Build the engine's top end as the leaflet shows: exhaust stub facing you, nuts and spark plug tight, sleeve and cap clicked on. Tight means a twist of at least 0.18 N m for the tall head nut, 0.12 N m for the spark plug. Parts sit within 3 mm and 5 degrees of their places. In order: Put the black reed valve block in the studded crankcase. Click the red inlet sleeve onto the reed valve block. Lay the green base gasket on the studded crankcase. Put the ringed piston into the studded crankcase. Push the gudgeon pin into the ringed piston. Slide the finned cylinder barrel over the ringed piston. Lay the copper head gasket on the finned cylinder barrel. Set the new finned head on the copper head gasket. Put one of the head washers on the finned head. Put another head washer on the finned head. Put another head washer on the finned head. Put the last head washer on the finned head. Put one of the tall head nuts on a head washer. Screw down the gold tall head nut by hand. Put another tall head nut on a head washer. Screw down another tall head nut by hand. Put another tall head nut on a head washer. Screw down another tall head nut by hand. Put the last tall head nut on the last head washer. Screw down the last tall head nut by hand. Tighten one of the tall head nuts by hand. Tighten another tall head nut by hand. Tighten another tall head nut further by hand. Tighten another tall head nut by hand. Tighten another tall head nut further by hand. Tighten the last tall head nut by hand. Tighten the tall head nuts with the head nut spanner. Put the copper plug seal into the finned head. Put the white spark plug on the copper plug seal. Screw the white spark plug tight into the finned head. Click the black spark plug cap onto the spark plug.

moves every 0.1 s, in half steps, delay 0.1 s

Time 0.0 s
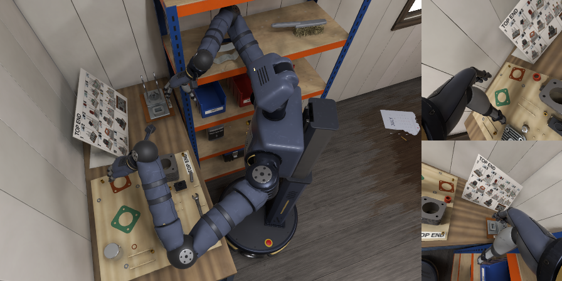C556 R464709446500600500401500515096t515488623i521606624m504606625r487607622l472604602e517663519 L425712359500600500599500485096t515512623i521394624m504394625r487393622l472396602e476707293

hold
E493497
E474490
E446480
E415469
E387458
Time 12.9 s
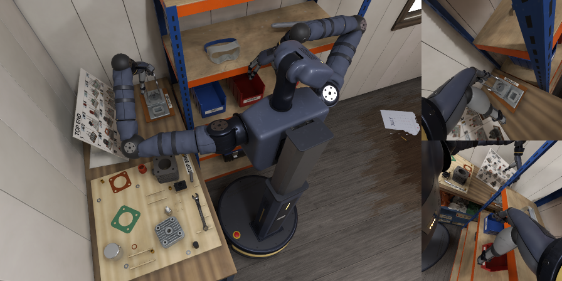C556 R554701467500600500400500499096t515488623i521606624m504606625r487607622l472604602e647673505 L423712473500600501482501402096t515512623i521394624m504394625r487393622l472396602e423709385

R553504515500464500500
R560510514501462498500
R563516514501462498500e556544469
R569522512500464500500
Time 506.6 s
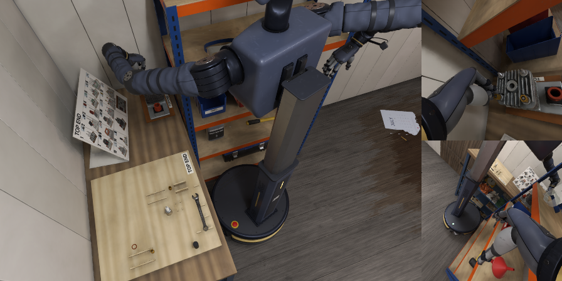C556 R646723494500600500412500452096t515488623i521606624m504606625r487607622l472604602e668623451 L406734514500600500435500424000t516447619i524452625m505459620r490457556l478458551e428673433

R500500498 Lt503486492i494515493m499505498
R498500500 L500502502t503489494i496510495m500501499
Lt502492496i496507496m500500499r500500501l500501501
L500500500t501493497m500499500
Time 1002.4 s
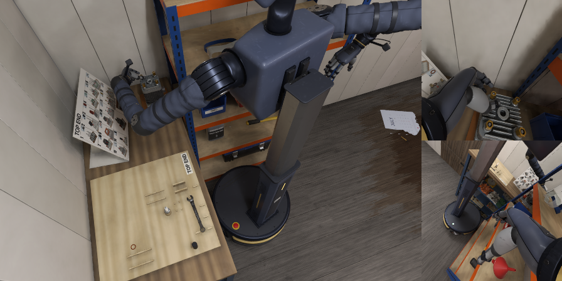C556 R647723491500600500412500452096t515488623i521606624m504606625r487607622l472604602e669623449 L404736511553567552570500429019t515476624i515427625m506456573r491460565l479462557e435693401

hold
hold
Ll500499501
L500500498
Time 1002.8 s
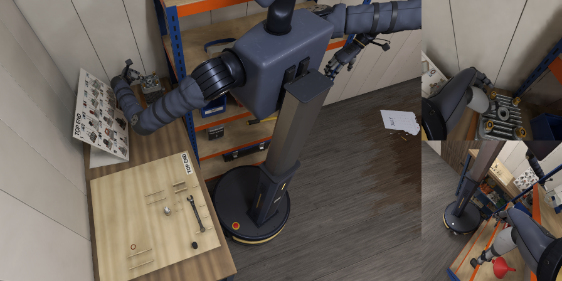C556 R647723492500600500412500452096t515488623i521606624m504606625r487607622l472604602e669623449 L404736511553567552570500429019t515477624i515429625m506457574r491460566l479462559e435693401

hold
hold
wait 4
L500500500
L500502500500498500500
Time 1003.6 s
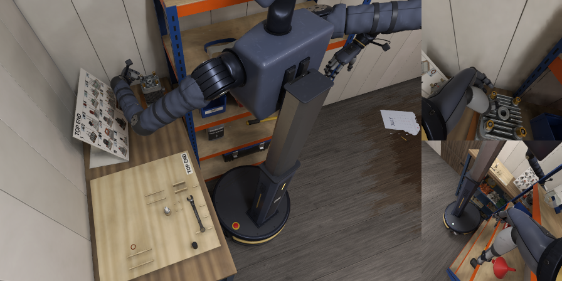C556 R647723491500600500412500452096t515488623i521606624m504606625r487607622l472604602e669623449 L404736511553567552570500429019t515477624i515429625m506457574r491460566l478461560e435693401

L502506500500488500500t500492499i501508499m500500499r500500499l500500499
L503510497498478500500t500499500i500502500m500499500r499500500l501500500
L505508497500472500500t501489498i501511498m500500499r500500499l501500499
L505502497502474500500t500503501i499497501m500500501r500500501l500500501
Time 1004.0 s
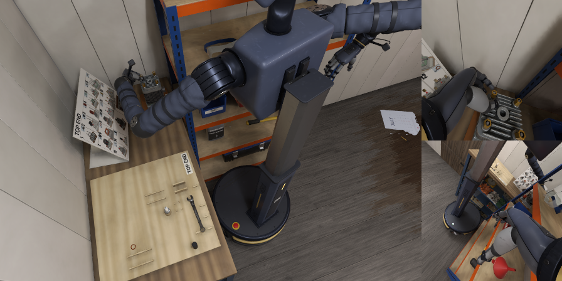C556 R647723492500600500412500452096t515488623i521606624m504606625r487607622l472604602e669623449 L404738511547567557578500437013t515473624i516433625m506456574r490460566l479461559e435693398

L504498499502484500500
Li499494501
hold
hold
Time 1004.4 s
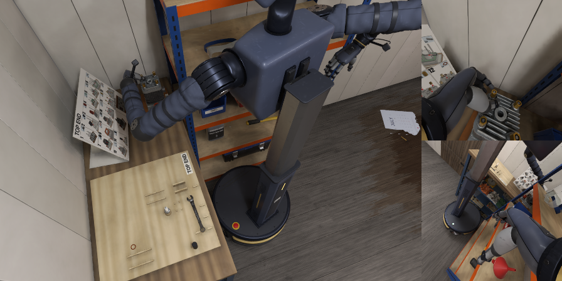C556 R647723491500600500412500452096t515488623i521606624m504606625r487607622l472604602e669623449 L404738511541567562584500445016t515475625i515431626m506456575r490460567l478461560e436693395

hold
Lr500500499
hold
hold
hold
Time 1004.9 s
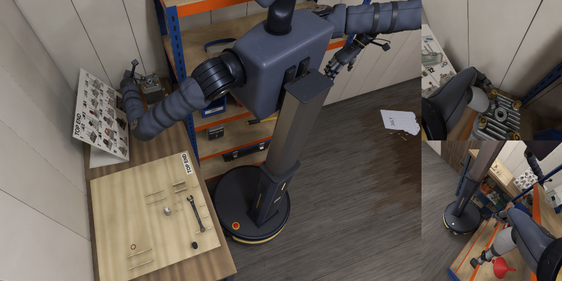C556 R647723491500600500412500452096t515488623i521606624m504606625r487607622l472604602e669623449 L404738511541567562584500445017t515476625i515431626m506456575r490460566l478461560e436693395

L500500502
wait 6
Lt500494500i500506500
hold
Lt500494500i500506500
